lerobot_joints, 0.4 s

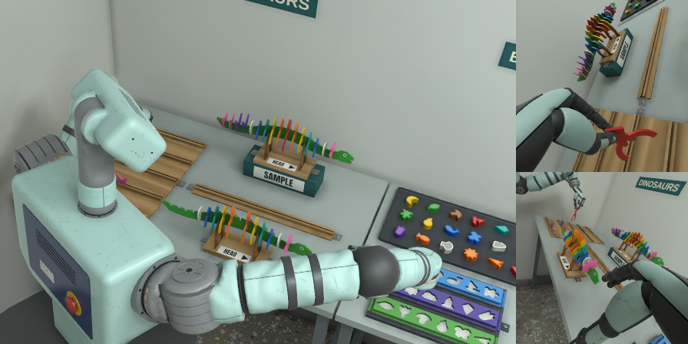R joints 95 58 -129 70 -149 -69 -69, 499 -235 172, -32 32 -89, 41 89 17, 81, tips 13 -10 103, 18 89 104, 3 90 105. L joints 11 35 31 112 88 -120 25, 410 454 185, -1 1 -100, -98 18 1, 0, tips 13 -32 104, 14 -45 105, 6 -37 57. Torso joints 311. Base. Camera -416 -813 1354, 54 53 -65, 74 -67 7
{"right_j1.pos": 94.6, "right_j2.pos": 58.0, "right_j3.pos": -129.2, "right_j4.pos": 69.9, "right_j5.pos": -148.9, "right_j6.pos": -69.1, "right_j7.pos": -69.2, "right_grip.pos": 100, "right_thumb_x.pos": 12.6, "right_thumb_y.pos": -10.4, "right_thumb_z.pos": 103.3, "right_index_x.pos": 17.8, "right_index_y.pos": 89.0, "right_index_z.pos": 104.3, "right_middle_x.pos": 3.4, "right_middle_y.pos": 89.6, "right_middle_z.pos": 105.3, "left_j1.pos": 10.7, "left_j2.pos": 34.8, "left_j3.pos": 31.2, "left_j4.pos": 111.8, "left_j5.pos": 87.8, "left_j6.pos": -119.7, "left_j7.pos": 24.6, "left_grip.pos": 0, "left_thumb_x.pos": 13.0, "left_thumb_y.pos": -32.5, "left_thumb_z.pos": 103.9, "left_index_x.pos": 13.9, "left_index_y.pos": -45.2, "left_index_z.pos": 105.1, "left_middle_x.pos": 5.5, "left_middle_y.pos": -36.6, "left_middle_z.pos": 56.8, "t1.pos": 311.1, "forward.pos": 0.0, "left.pos": 0.0, "turn_left.pos": 0.0}

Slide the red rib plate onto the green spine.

{"right_j1.pos": 94.7, "right_j2.pos": 58.1, "right_j3.pos": -129.2, "right_j4.pos": 70.0, "right_j5.pos": -148.9, "right_j6.pos": -69.1, "right_j7.pos": -69.2, "right_grip.pos": 100, "right_thumb_x.pos": 12.6, "right_thumb_y.pos": -10.3, "right_thumb_z.pos": 103.3, "right_index_x.pos": 17.8, "right_index_y.pos": 89.0, "right_index_z.pos": 104.3, "right_middle_x.pos": 3.4, "right_middle_y.pos": 89.6, "right_middle_z.pos": 105.3, "left_j1.pos": 16.2, "left_j2.pos": 36.2, "left_j3.pos": 19.2, "left_j4.pos": 117.6, "left_j5.pos": 96.6, "left_j6.pos": -123.5, "left_j7.pos": 30.8, "left_grip.pos": 0, "left_thumb_x.pos": 13.7, "left_thumb_y.pos": -37.8, "left_thumb_z.pos": 102.2, "left_index_x.pos": 14.7, "left_index_y.pos": -40.4, "left_index_z.pos": 103.4, "left_middle_x.pos": 5.5, "left_middle_y.pos": -36.6, "left_middle_z.pos": 56.7, "t1.pos": 310.6, "forward.pos": -0.1, "left.pos": -0.1, "turn_left.pos": 0.0}
